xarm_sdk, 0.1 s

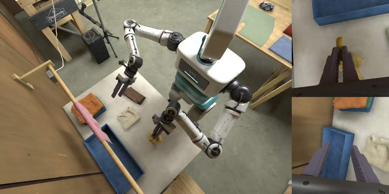R 522 -250 289, 71 2 -70, -70 -3 -71, 50. L 493 96 237, 49 6 -87, 3 -100 -5, 9. Base. Camera 611 214 1152, -24 -35 -91, -78 62 -4
right.set_servo_cartesian([522.2, -249.8, 289.5, -134.5, -0.1, -88.0])
right.set_gripper_position(329)
left.set_servo_cartesian([493.3, 96.4, 236.8, -176.6, -29.4, -0.2])
left.set_gripper_position(58)
base.move(0.0, 0.0, 0.0)

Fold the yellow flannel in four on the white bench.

right.set_servo_cartesian([522.2, -249.8, 289.4, -134.4, -0.2, -88.0])
left.set_servo_cartesian([483.9, 88.6, 269.1, -178.2, -26.1, 1.1])
left.set_gripper_position(31)
